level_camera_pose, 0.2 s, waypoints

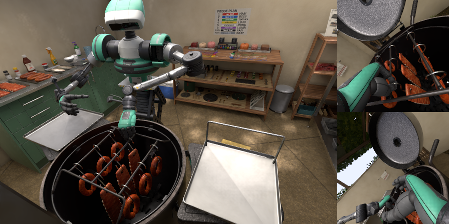R -443 382 692, 99 -5 -12, -12 -2 -99, 81, tips 15 -1 124, 21 95 126, 4 95 125, -13 95 122, -28 96 106. L -224 539 588, 5 99 -9, 15 9 98, 0, tips 13 -44 124, 19 -51 126, 6 -45 63, -10 -43 56, -22 -42 50. Base. Camera 1566, -3 56 83, 100 6 0
R389596423599495488488498401081t500500500i500500500m500500500r500500500l500500500 L444635397505599491515509598000t500500500i500500500m500500500r500500500l500500500 B500500500

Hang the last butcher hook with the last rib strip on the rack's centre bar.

R389595423599495488488498401082m500499500l499500499 L443636398505599491515509598000t502498499i499503499m500501504r500501502l501502502
